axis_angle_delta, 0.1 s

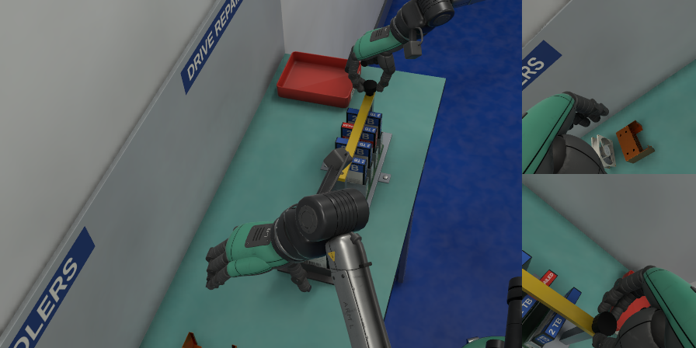R 489 -331 148, -1 0 -100, 100 1 -1, 20, tips 15 29 124, 24 65 125, 5 64 124, -10 41 57, -22 41 52. L 523 211 273, 0 0 -100, -100 0 0, 96, tips 15 12 123, 21 -106 124, 4 -106 125, -13 -107 122, -28 -104 102. Camera 304 638 1044, 27 -59 -76, -94 -32 -9

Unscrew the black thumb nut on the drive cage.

right position: 0.0 0.0 0.0; rotation: 0.00 0.00 1.00 24.4; gripper: 0.6; thumb: 0.0 1.6 -0.5; index: -0.1 -0.7 -0.2; middle: 0.0 -0.6 -0.2; ring: 0.0 0.2 -0.1; little: 0.0 0.0 0.0
left position: 0.1 0.1 0.0
